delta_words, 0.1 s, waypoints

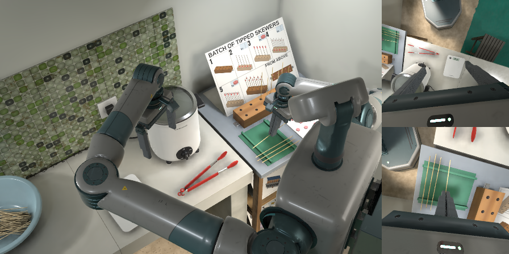R 225 1459 1287, -15 99 -2, -61 -7 79, 1. L -182 1107 971, 0 100 0, -53 0 -85, 128. Base. Camera 1518, -6 74 68, 100 8 0

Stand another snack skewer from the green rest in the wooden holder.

R left 10 up 25 away 20 tipaway 9 ccw 5 tipright 5 close 1 L right 0 tipaway 0 B500500500
